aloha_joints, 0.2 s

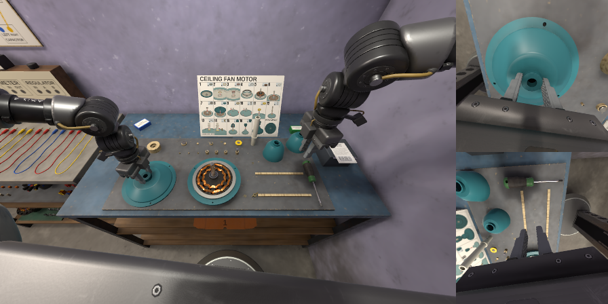R joints 123 30 -116 117 -70 21 69, 471 -213 210, 1 0 -100, -96 -27 -1, 19. L joints 109 54 -127 125 -66 -2 62, 410 367 62, 0 0 -100, 100 -8 0, 39. Torso joints 696. Base. Head 6 50. Camera 127 8 587, 64 6 -77, 10 -100 0
[1.907, 0.943, -2.220, 2.178, -1.156, -0.043, 1.086, 0.36, 2.139, 0.517, -2.017, 2.047, -1.214, 0.362, 1.209, 0.17, 0.696, 0.000, 0.000, 0.000, 0.099, 0.872]

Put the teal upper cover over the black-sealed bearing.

[1.960, 0.951, -2.202, 2.209, -1.193, -0.006, 1.113, 0.00, 2.140, 0.520, -2.016, 2.052, -1.214, 0.361, 1.211, 0.17, 0.696, 0.000, 0.000, 0.000, 0.098, 0.872]
